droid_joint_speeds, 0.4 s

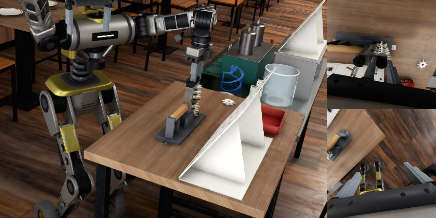R joints 152 25 -137 59 -39 110 -161, 445 -260 366, 0 0 -100, 0 -100 0, 110. L joints 112 28 -96 76 -72 99 -111, 506 146 168, 0 0 -100, -35 94 0, 26. Torso joints 319. Base. Camera 1618 -905 741, -70 58 -42, 60 80 10

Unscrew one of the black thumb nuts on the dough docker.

[0.00, -0.01, 0.00, -0.02, 0.00, 0.01, -0.01, 0.00, 0.13, -0.02, -0.20, 0.00, 0.13, -0.10, 2.03, 0.88, -0.003, 0.000, 0.000, 0.000]
